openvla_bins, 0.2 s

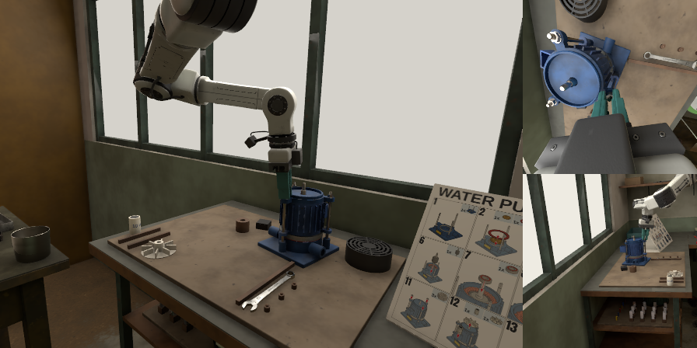R 61 48 752, 8 95 31, -30 32 -90, 12. Base. Camera 378, 4 -98 -20

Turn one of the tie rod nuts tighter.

128 128 128 129 135 129 0 128 128 128
